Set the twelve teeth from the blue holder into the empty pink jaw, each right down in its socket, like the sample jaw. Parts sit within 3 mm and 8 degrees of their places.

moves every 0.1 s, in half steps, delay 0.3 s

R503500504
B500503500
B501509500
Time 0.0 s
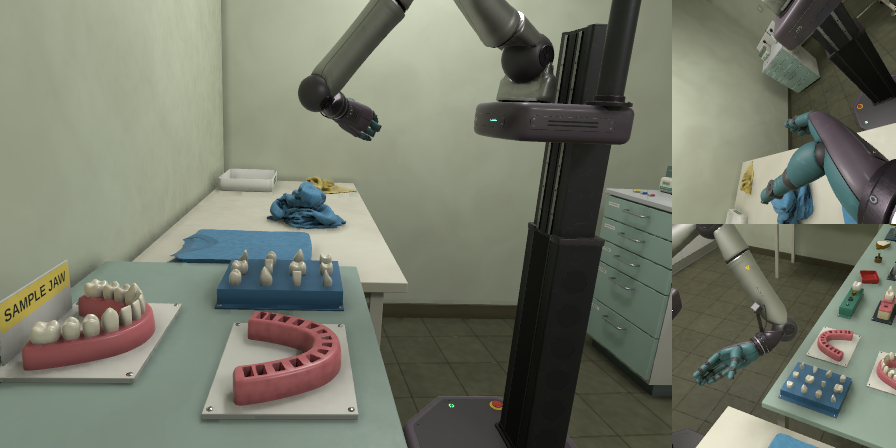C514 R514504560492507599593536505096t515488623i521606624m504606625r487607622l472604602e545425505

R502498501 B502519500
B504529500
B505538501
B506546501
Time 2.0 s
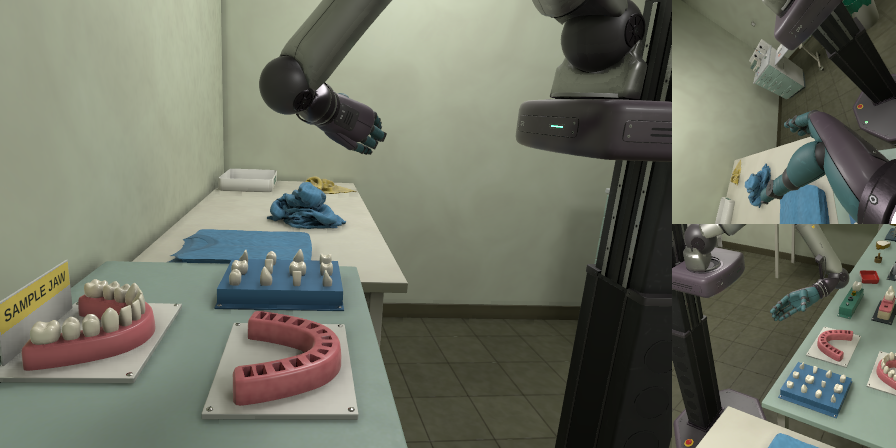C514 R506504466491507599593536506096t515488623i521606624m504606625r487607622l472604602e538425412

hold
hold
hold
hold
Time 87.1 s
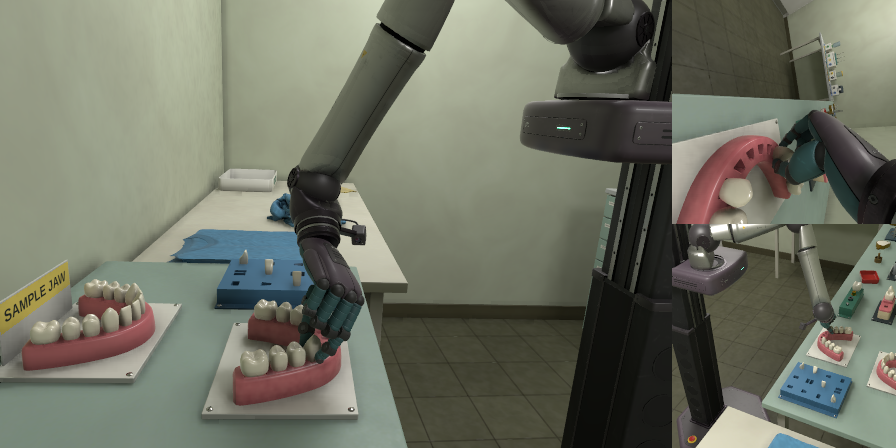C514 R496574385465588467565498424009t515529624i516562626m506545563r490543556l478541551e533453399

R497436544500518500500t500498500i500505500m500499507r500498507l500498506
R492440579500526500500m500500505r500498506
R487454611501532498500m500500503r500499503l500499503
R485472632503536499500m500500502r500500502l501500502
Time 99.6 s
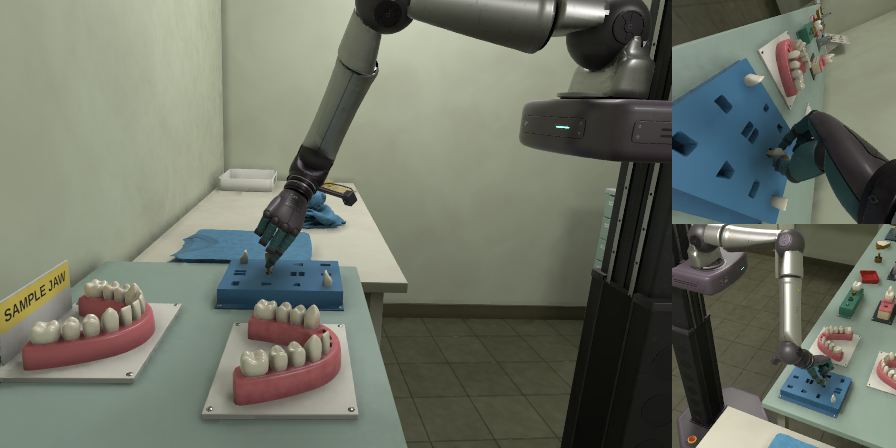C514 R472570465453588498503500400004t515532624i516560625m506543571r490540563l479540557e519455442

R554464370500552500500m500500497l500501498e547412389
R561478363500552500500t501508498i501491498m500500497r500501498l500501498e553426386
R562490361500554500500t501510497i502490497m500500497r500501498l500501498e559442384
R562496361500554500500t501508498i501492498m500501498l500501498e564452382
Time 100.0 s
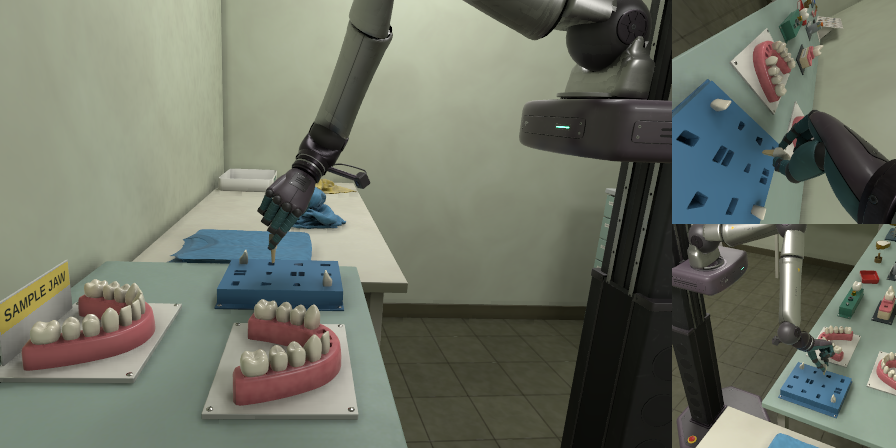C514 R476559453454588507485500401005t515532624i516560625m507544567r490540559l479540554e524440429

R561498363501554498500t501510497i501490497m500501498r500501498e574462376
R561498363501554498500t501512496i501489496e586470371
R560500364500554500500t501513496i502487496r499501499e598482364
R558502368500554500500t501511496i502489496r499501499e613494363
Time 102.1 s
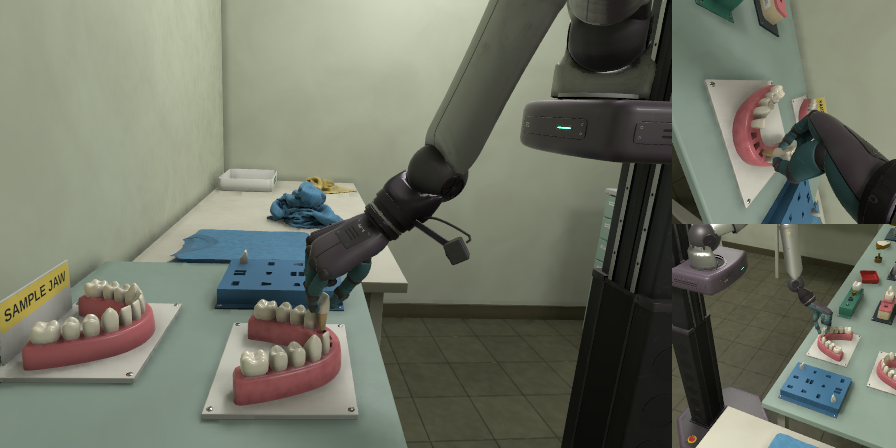C514 R498567402476588540415500448005t515532624i516560625m507545563r490543556l478542551e560439376

R502530501
R501526503
R502520501
hold
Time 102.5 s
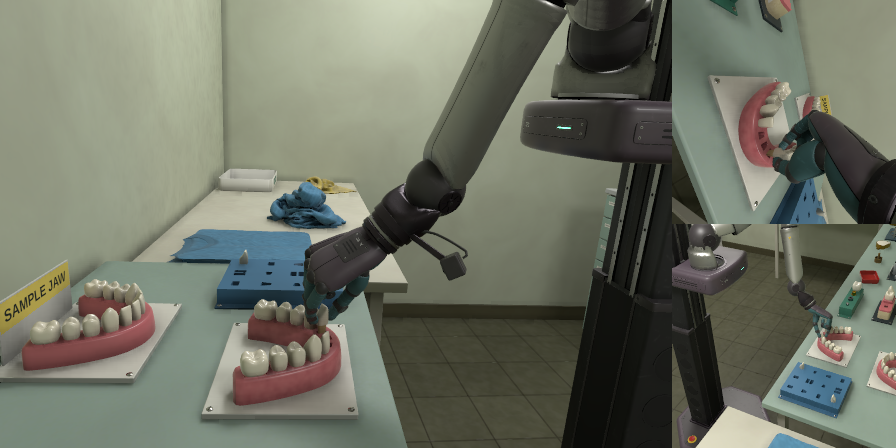C514 R498572402476588540414501448005t515532624i516560625m507545563r490543556l478542551e559444375

hold
Rt500509497i501493498
Rt500511497i501491498
Rt501513496i502490497
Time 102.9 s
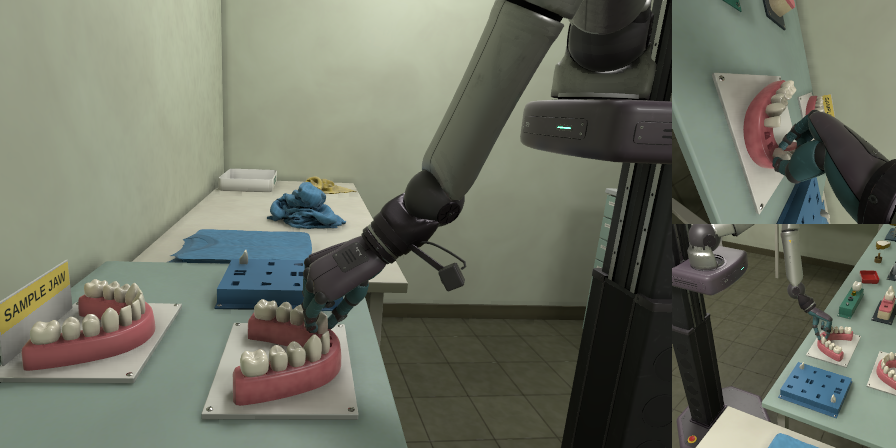C514 R498574402476588540414500449005t515532624i516560625m507545563r490543556l478542551e558447375

Rt502514496i502488496
Rt502511497i502490497
R504502502t500504499i500497499
R504498502t500499500i500501500
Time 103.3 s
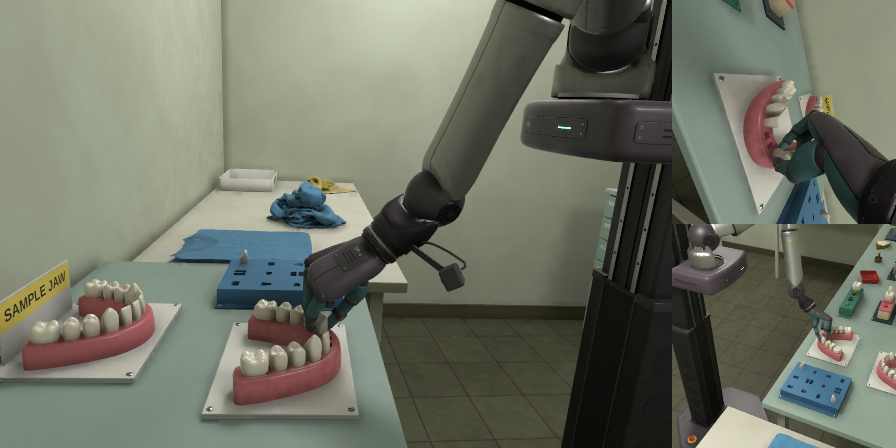C514 R498574402476588540414500449005t515532624i516559625m507545563r490543556l478542551e558447375

R503488504t500497500i500504500
R502474505500500500500t500495500i500505500
R493452521500504500500t500493500i499509500m500501503r500498503l501498502
R482436538500510500500t500495500i499507500m500499504r500499503l501497503
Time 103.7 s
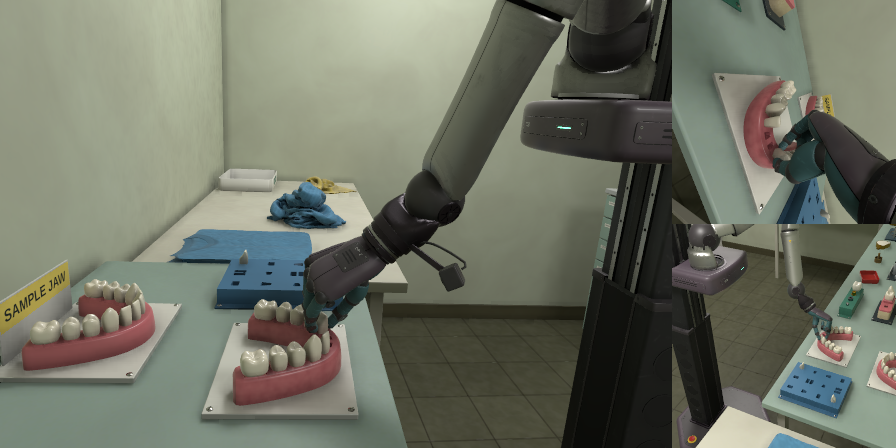C514 R498574402476588540414500448008t515530624i516561625m507545563r490543556l478542551e558446375

R464440569500516500500m500499508r500498507l500499504
R448454595500520500500i500501500m500499508r500500504l500499503
R438472614500522500500m500498504r500500503
R436484622500522500500m500500502r500500502l500500502
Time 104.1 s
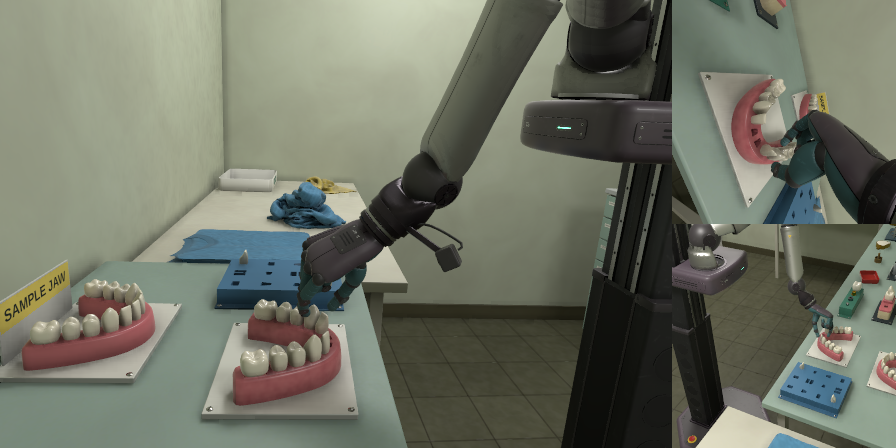C514 R495566407478588541412500452017t514524624i515569625m507544567r490541560l478539554e557439378

R435490624499522502500m499500502r500500502l501500502
R434494626501522503500r500500502
R434496626502522501500r500500502l501500502
R434498626502522501500m500501501
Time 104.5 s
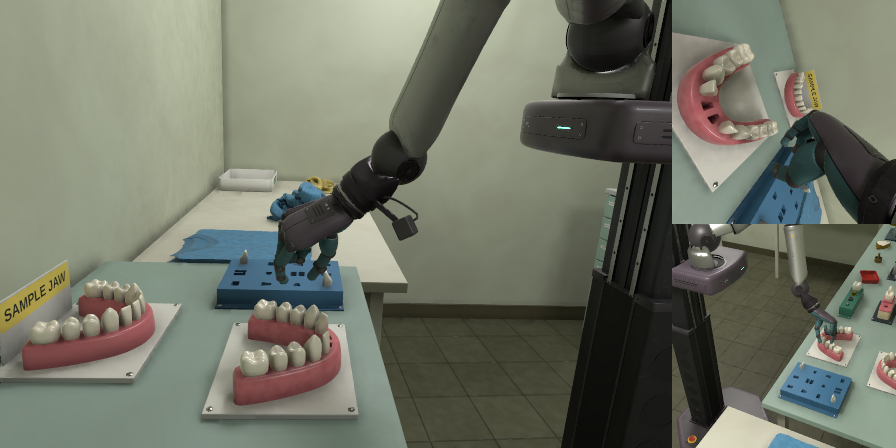C514 R485563424483588544407500463017t514524624i515570625m507543573r490541564l478539557e546436389

R434498626500522500500r500499501l500500502
R434498626499522502500
R432498625499522502500
R435500624500522500500
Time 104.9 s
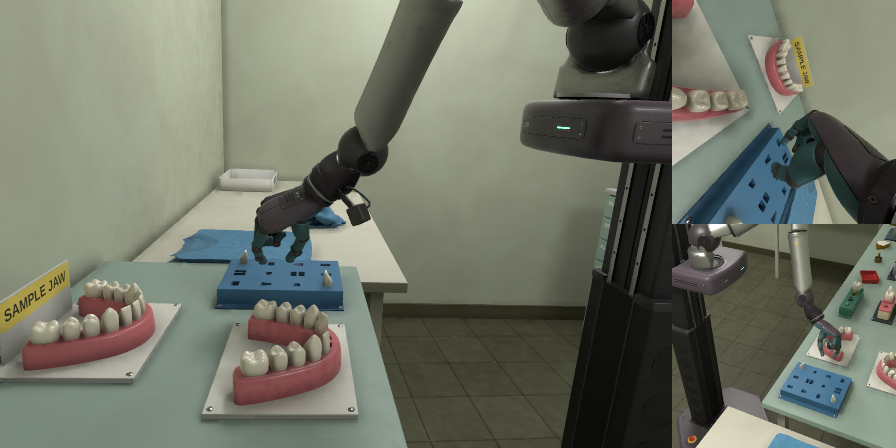C514 R475563444488588546403500474018t514524624i515570625m506543574r490541566l479539559e536438401

R435502624500524500500
R437506620502522501500
R446514603501520503500
R459526578501514503500
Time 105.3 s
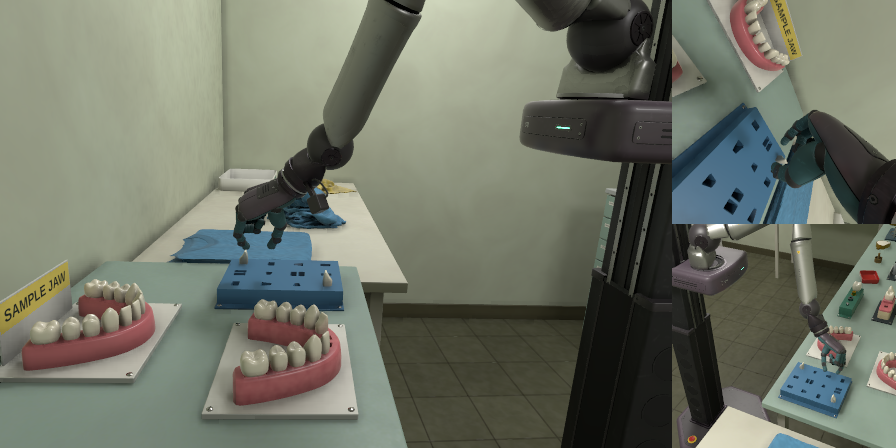C514 R464563463494588547401500486018t514524624i515570625m506544574r490540566l479539560e528441414

R477542549499510502500
R490556524
R498556508500502500500
R501546503
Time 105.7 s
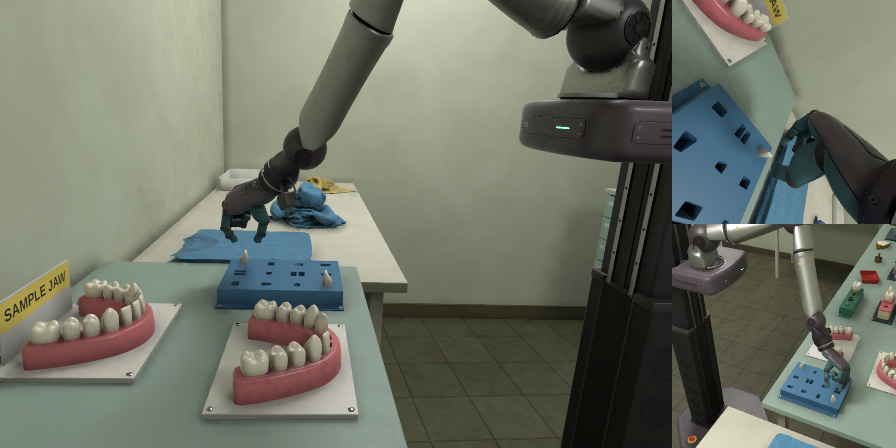C514 R457566477497588548400500495018t514524624i515570625m506544574r490540566l479539560e524448423

R502530501
R502516501
hold
R502502501
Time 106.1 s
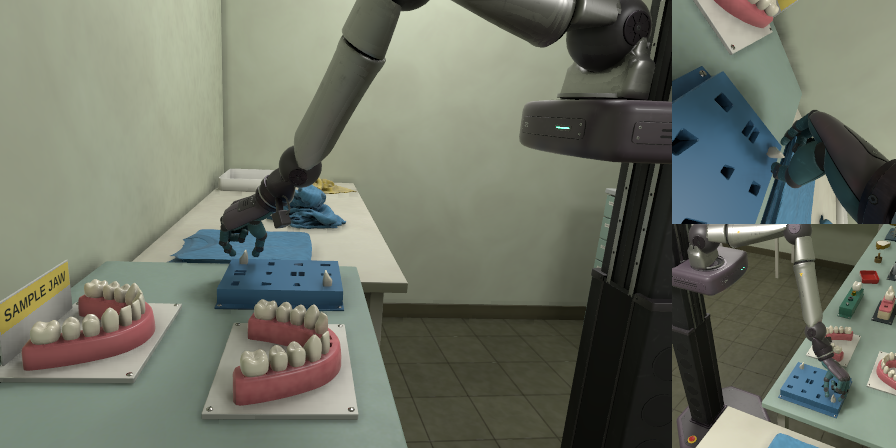C514 R456574478498588548400500496018t514524624i515570625m506544574r490540566l479539560e522455423

hold
hold
R501502498t501504500i500496500
R502504496
Rt501504500i500496500
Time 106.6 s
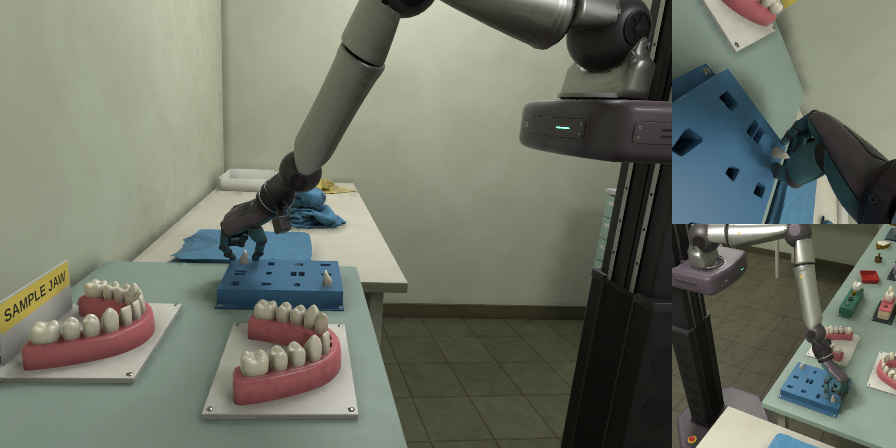C514 R456575478498588548400500496018t514524624i515570625m506544574r490540566l479539560e522457423

R503502499t500504500i500496500
Ri500496500
Rt500504500i500496500
Rt500504500i500496500
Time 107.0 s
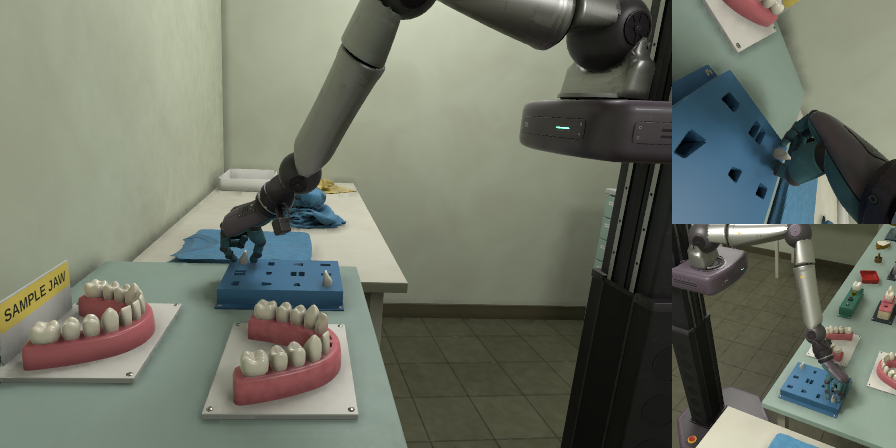C514 R456576478498588548400500496011t515528624i515565625m506544574r490540566l479539560e522457422

Ri500495500
R504492502t500504500i500495500
R504482502t501503499i501496499
R502460501t501510497i502490496m500500497r500500498l500500498
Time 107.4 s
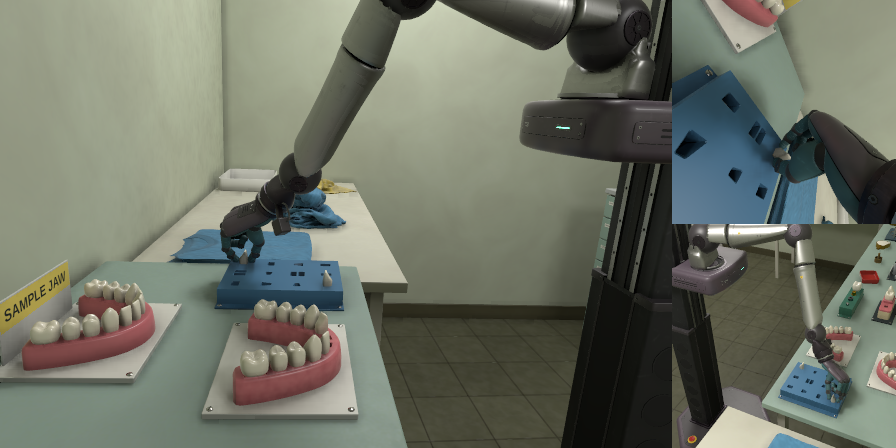C514 R456576477498588548400500496006t515532624i515562626m506544574r490540566l479539560e522457422

R503440499500498500500t501512496i502489496r500500497l501500497
R511424483t501507498i501494498m500500497r500500497
R522420462500496500500m500500497r500500497l501501497
R540430428500496500500m500500497r500500497
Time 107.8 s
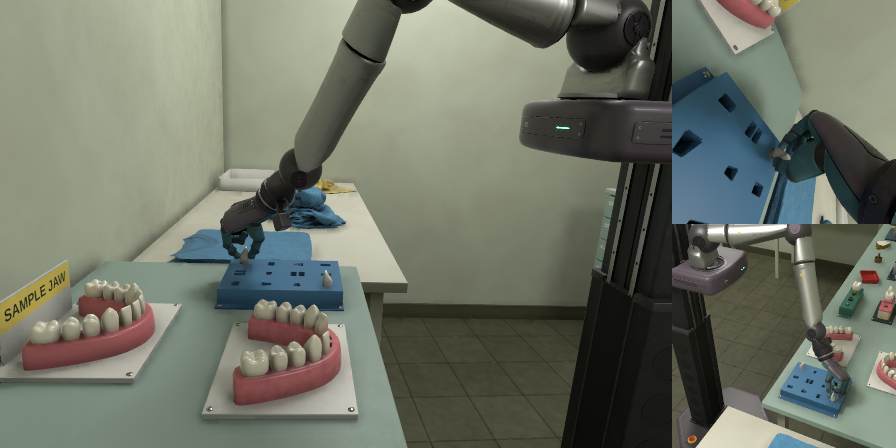C514 R456572477498588548400500496004t515533624i516560625m506544572r490540564l479539558e523453422

R556446403500494500500m500500497r500500497l500500498
R566464383500494500500t501507498i501493498m500500497r500500497l500500498
R571478377500494500500t501509497i501491497m500500497l500500498
R573488373500494500500t501511497i501489497m500500497r500501497l500501498
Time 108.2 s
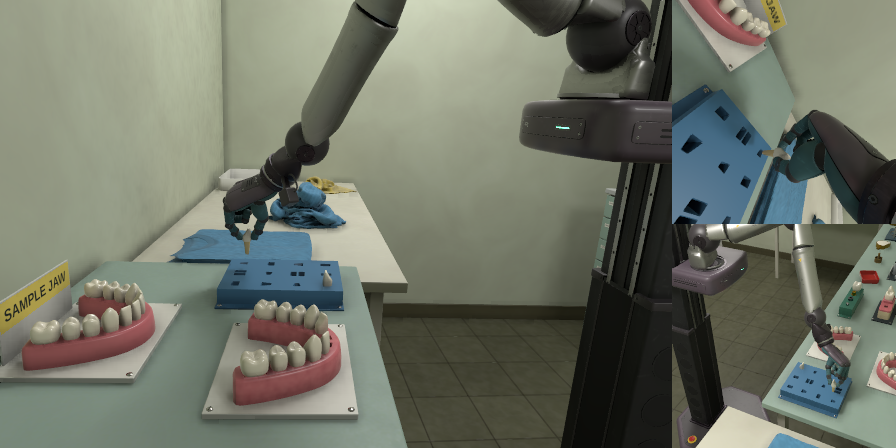C514 R461561469497588547400500494005t515533624i516561625m506544569r490540561l479540555e528441415

R573494373501494498500t501509497i501491497m500500497l500501498
R571496373501494498500t501506498i501494498m500500497
R571498373500494500500m500501498r500501499l500501499
R573500373500494500500r499502499
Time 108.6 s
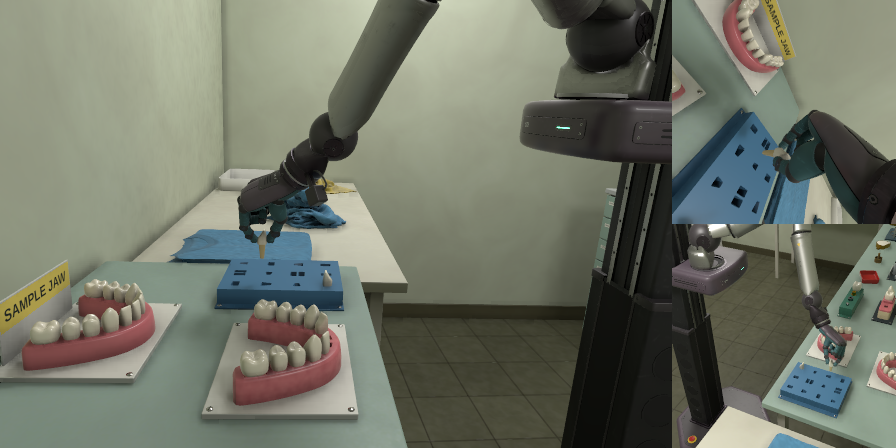C514 R472558449495588547400499490004t515533624i516560625m506544565r490541557l478541552e539438397

R573500373500492500500
R573500373500492500500
R573498373500492500500
R571500373
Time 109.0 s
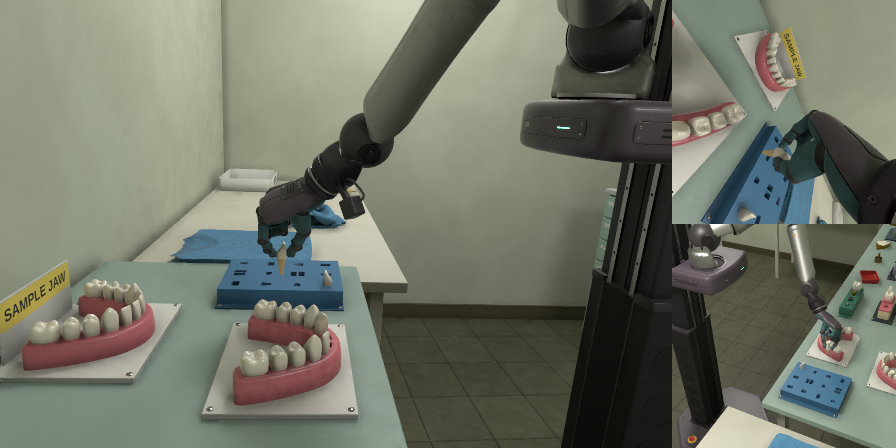C514 R483558428493588547401500486005t515533624i516561625m506545563r490542556l478541551e555440379

R569502376500494500500
R559508396500494500500
R545516422500492500500
R528530456
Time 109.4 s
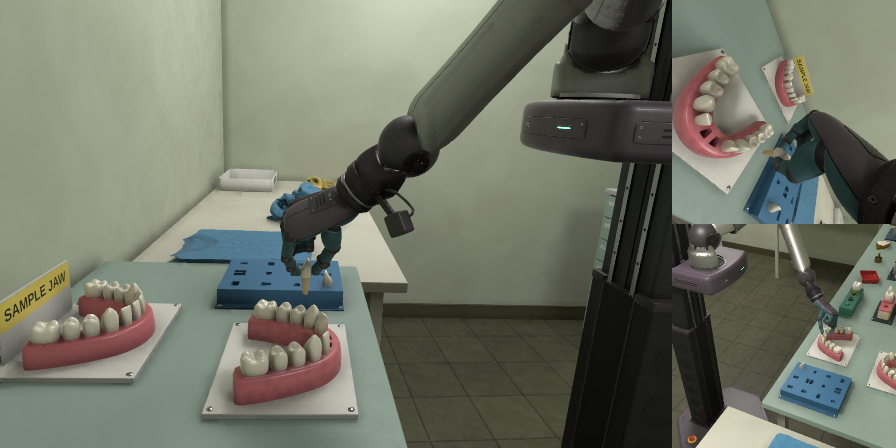C514 R494558408491588547401500483005t515533624i516561625m506545563r490543556l478542551e577445365

R514538478
R505538494500498500500
R503532499
R502520501
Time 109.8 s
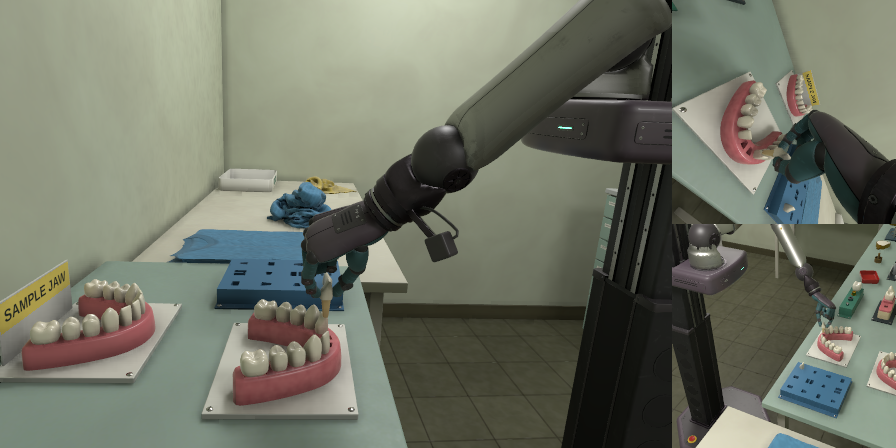C514 R499562398490588547402500480005t515533624i516561625m506545563r490543556l478542551e589453360

R503512504
R503506504
hold
hold
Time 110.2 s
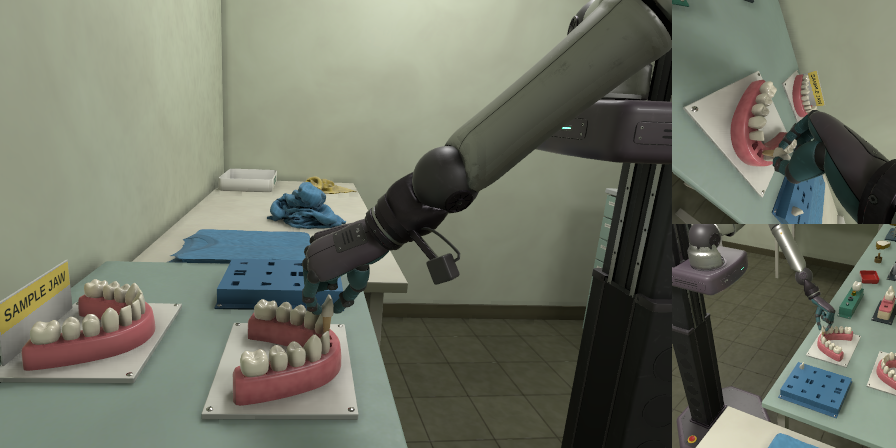C514 R499566398490588547402500479005t515533624i516561625m506545563r490543556l478542551e589457360

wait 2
R502504501
R501512503499500502500
R503524504
R503532504
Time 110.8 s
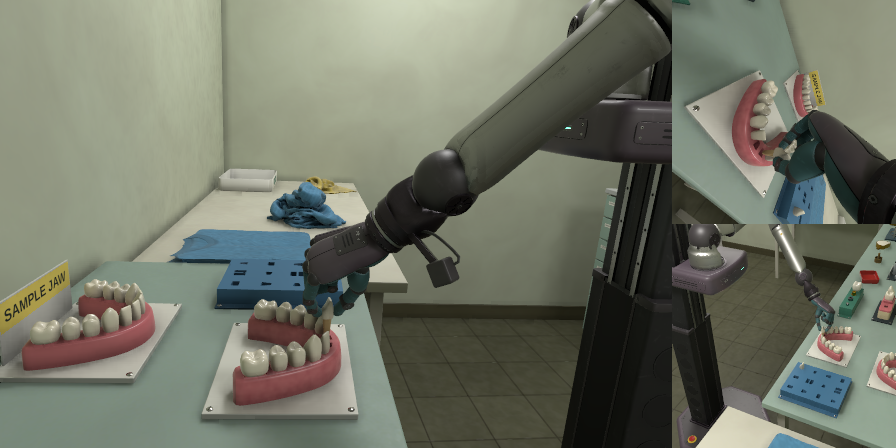C514 R499567398490588547402500479005t515533624i516561625m506545563r490543556l478542551e589457360

R504534502
R502530501
R502524501
R502518501
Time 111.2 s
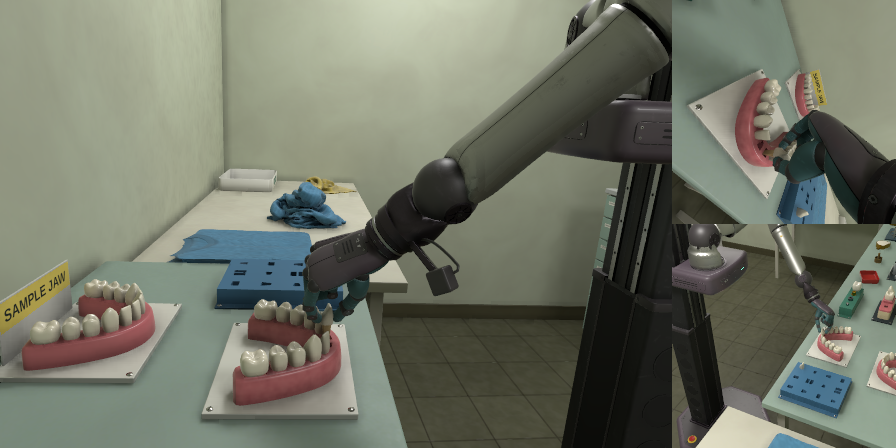C514 R499571398489588547402499479005t515533624i516561625m506545563r490543556l478542551e589461360

R501512503
hold
Rt500508498i501493498
Rt500510498i501492498
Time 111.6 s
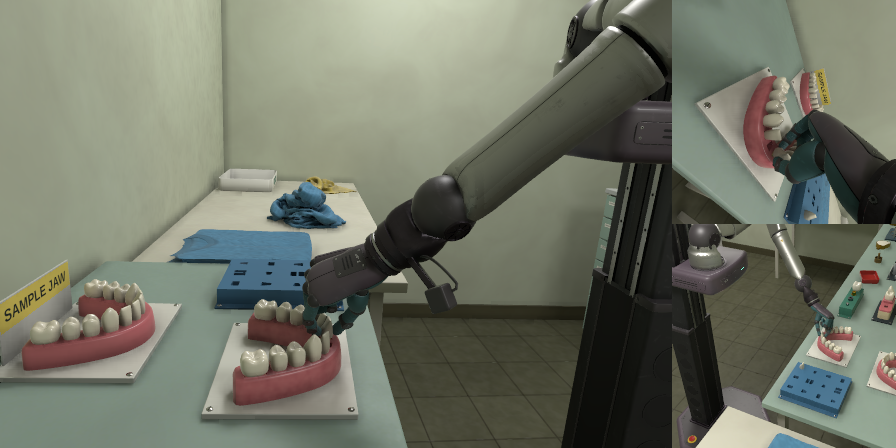C514 R499574398489588547402499479005t515533624i516560625m506545563r490543556l478542551e589465359

Rt501511497i502490497
Rt501513496i502488496
Rt501510497i501491497
R503502504t500503499i500497499
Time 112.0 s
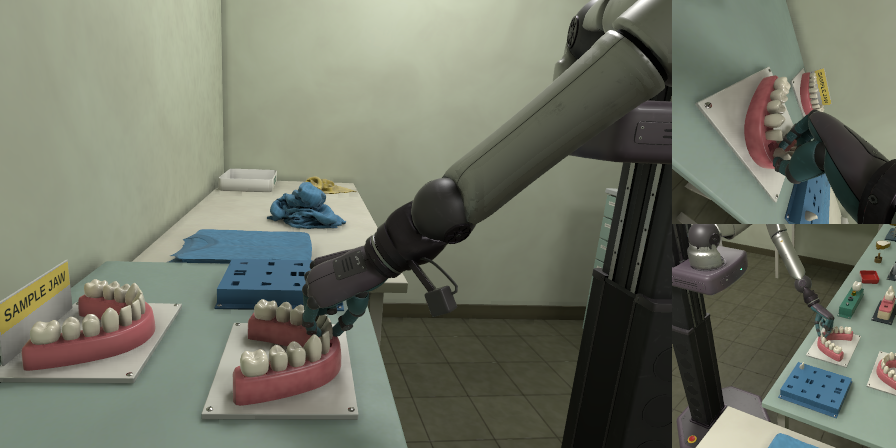C514 R499574398489588547402499479005t515533624i516560625m506545563r490543556l478542551e589465359

R503498504t500499500i500501500
R503488504t500497500i500503500
R502474505t500495500i500505500
R500452522498502499500t501493500i500508500m500498503r500499502l500499501
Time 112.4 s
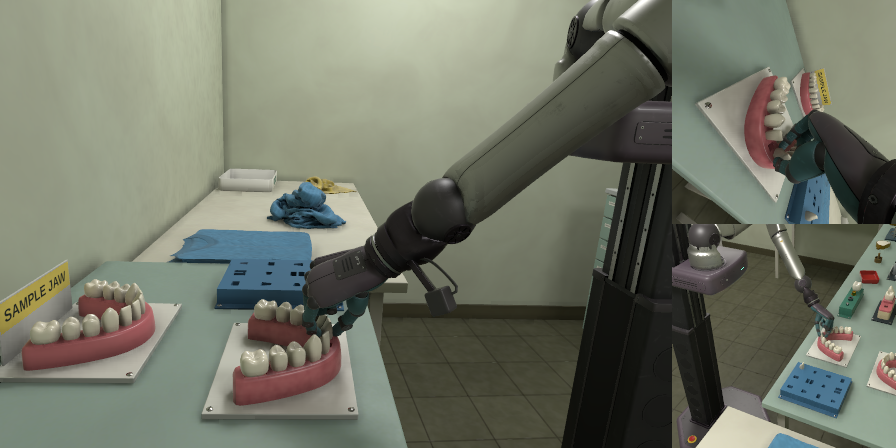C514 R499574398489588547402499479006t514532624i516561625m506545563r490543556l478542551e589465359

R502436544498506499500m500499503r500498506l501498506
R501440580498508499500i499503500m500498508r500498506l500499504
R501454611498510499500t500499500m500499507r500500502l500499502
R501472632496512498500m500500506r500500502l500500502
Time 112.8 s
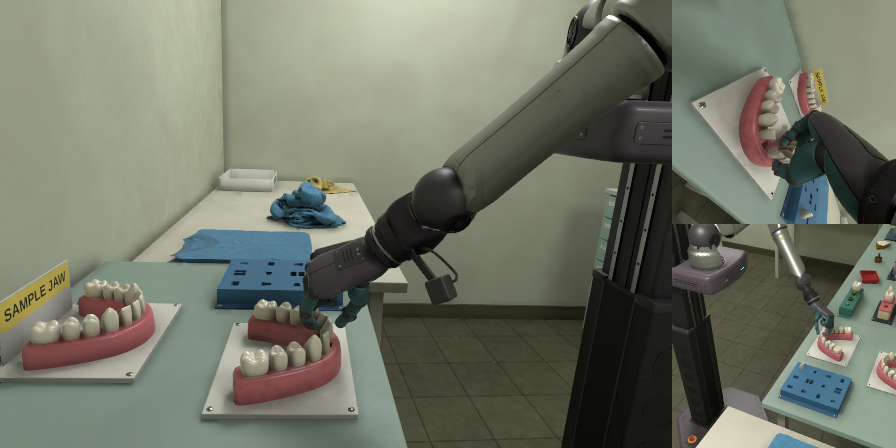C514 R499569400490588546402499480016t515525624i516568625m506544565r490541559l478540553e586458360

R501482640496512498500m500501503r500500502
R502490643496512498500
R502494643496512498500m500500502r500500502l501500502
R502500643496512500500r500500502
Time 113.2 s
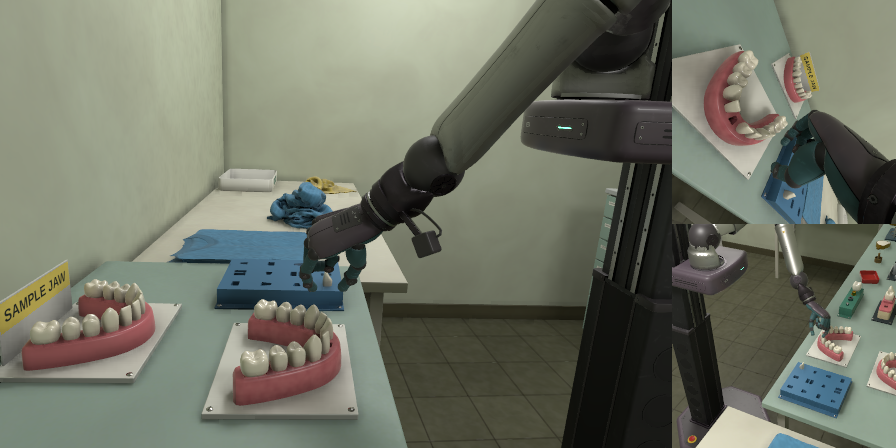C514 R499563421493589546401500487017t515524624i515569625m506543573r490541563l478540557e570445369

R502506639496512500500
R502516616r500500501l500500501
R503528590498508499500
R503544554
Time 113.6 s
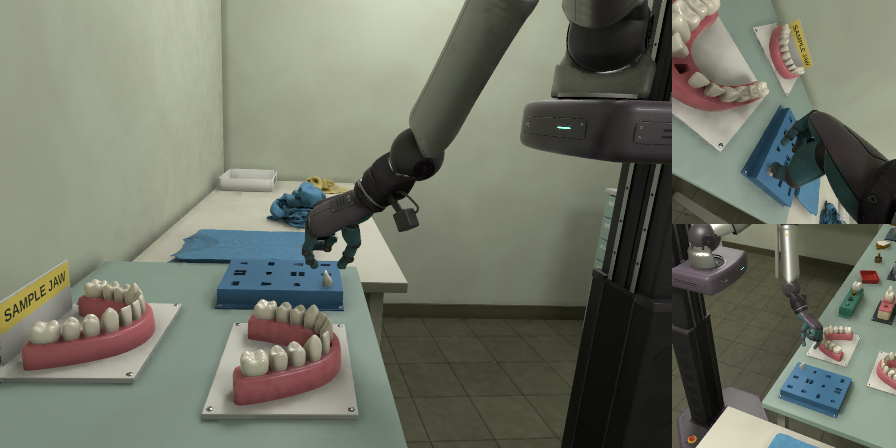C514 R499563440496589545400500492017t515524624i515569625m507543574r490541565l479539559e550440384

R501556528
R502556513
R502546505
R503530504
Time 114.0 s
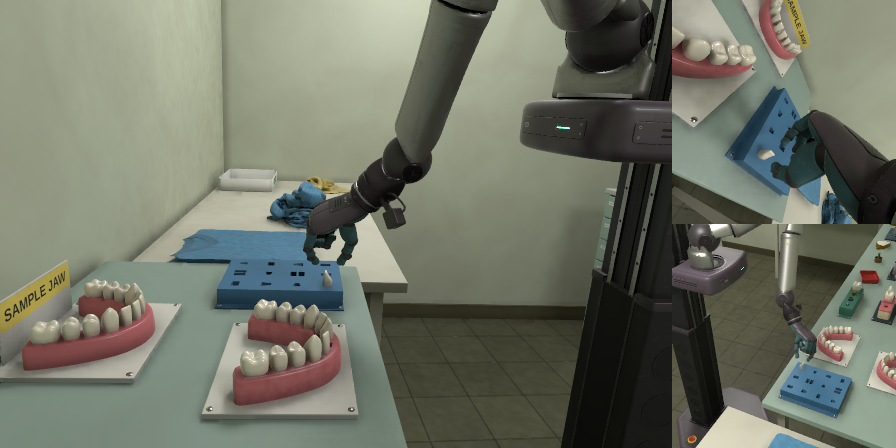C514 R499569451498590544400500495017t515524624i515569625m507543574r490541566l478539560e541445391

R502516501
hold
R502502501
hold
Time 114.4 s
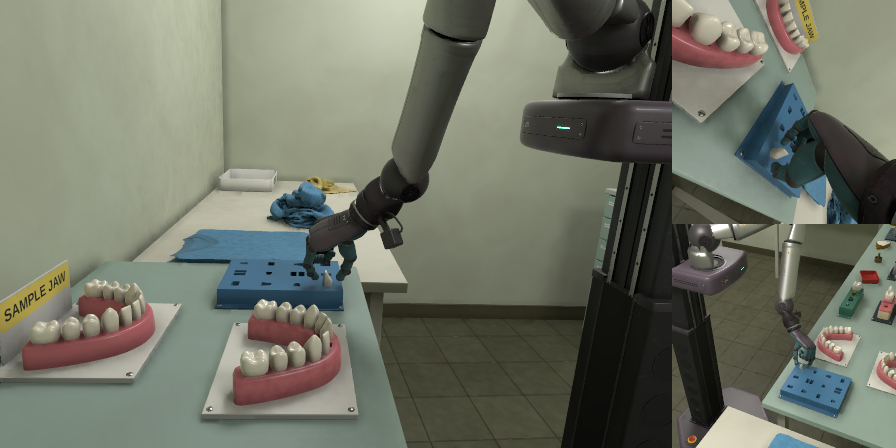C514 R499575452498590544400500496017t515524624i515569625m507543574r490541566l478539560e539451391

hold
R501504503t500504500i500496500
R501506503499500502500
Rt500504500
Rt500504500i500496500
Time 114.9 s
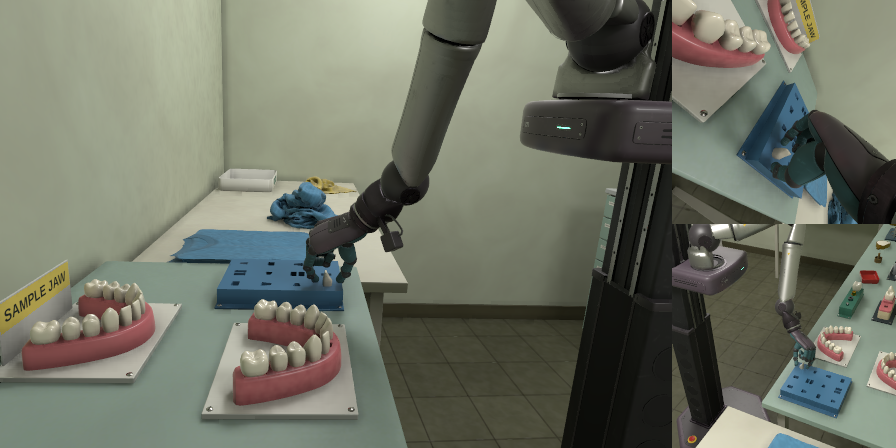C514 R499575452498590544400500496016t515525624i515568625m507543574r490541566l478539560e539451391

hold
Rt500504500i500496500
Rt501504500i501496500
Ri501496500
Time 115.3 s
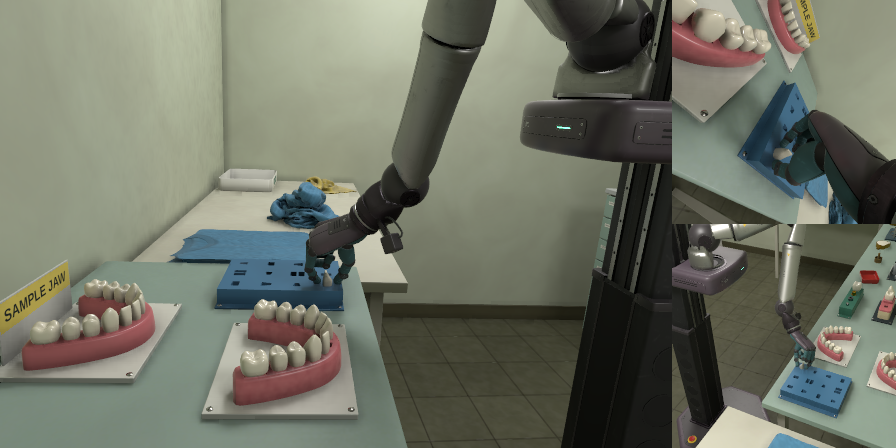C514 R499576452498590544400500496009t514530624i515564625m507543574r490541566l478539560e539452391

R504494502t501504500i501495500
R504482502t500499500i500495500
R504462502t500504499i500495499m500500499e510464498
R502440501500498500500t501510497i501491497m500500497r500500498l501500498e515442501
